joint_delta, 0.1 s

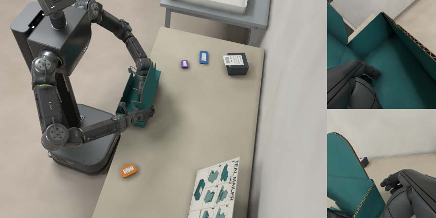R joints 72 59 -98 108 125 -10 13, 484 -80 974, -21 82 -53, 97 24 0, 78, tips 11 -7 104, 18 84 106, 3 84 105, -11 84 102, -23 83 88. L joints 20 35 -45 107 57 -61 -31, 411 67 813, 1 -2 -100, -28 96 -2, 81, tips 13 10 103, 18 -89 104, 5 -89 106, -11 -90 102, -23 -86 87. Torso joints 764. Base. Camera 795 -928 2373, -13 52 -84, 95 32 6

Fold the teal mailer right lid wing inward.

R578468408506472559572472t502526503i499487502m500493500r500497500l501499501 L504494494490492492505500t500500501i500500500m496498501r500500500l500499500
